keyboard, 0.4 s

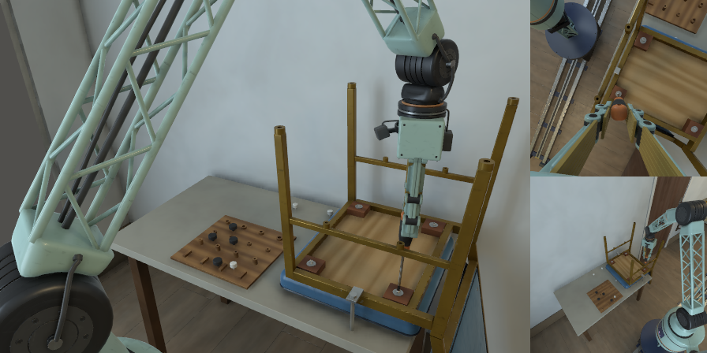R 285 518 791, -2 100 -7, 28 7 96, 32. Base. Camera 803, -2 44 90, 100 6 0

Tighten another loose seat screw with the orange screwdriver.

> a1 f1 s2 k1 e29 l2 x32
